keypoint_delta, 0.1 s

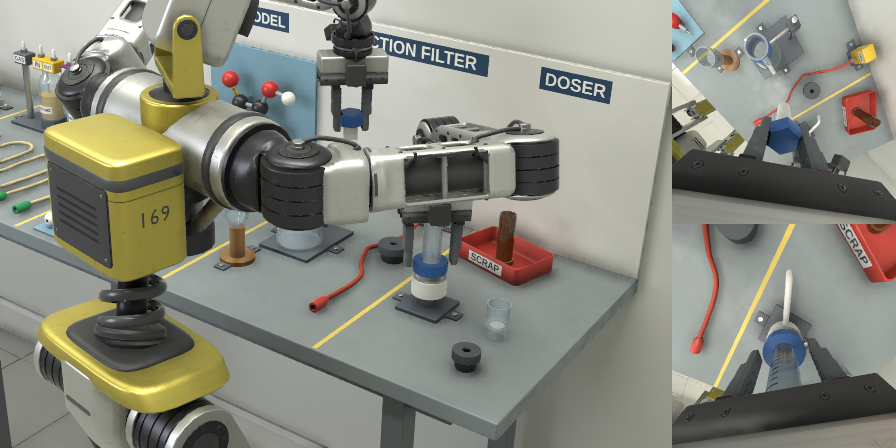R 174 790 1530, 0 100 0, 99 0 15, 65. L 40 611 1664, 1 100 0, 99 -1 15, 36. Base. Camera 884, 1 43 90, 100 -3 0

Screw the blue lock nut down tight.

R499500501524500502480500494 L500500500465500495535499505
